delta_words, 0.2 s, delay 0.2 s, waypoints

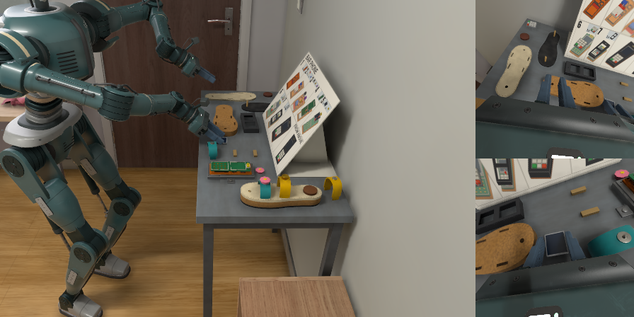R -28 731 1256, 79 62 -2, -2 1 -100, 41. L -73 603 1490, 81 58 11, 13 0 -99, 15. Base. Camera 749, 3 55 84, 100 -5 0

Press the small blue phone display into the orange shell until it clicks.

R up 12 near 1 cw 1 close 4 L near 1 tipaway 0
